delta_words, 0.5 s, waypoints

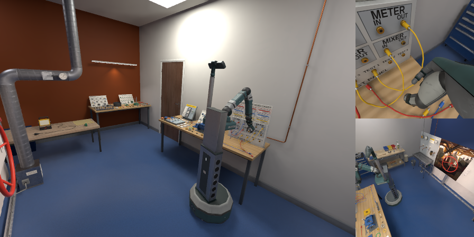R 1001 687 1875, -14 86 50, 88 34 -33, 16, tips 15 25 124, 15 69 125, 6 44 74. Base. Camera 1711, 2 28 96, 100 -5 0

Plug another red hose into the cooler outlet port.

R left 38 down 76 near 134 tipnear 19 ccw 26 tipright 12 close 1t501501500i500501500m500500499 B500500500
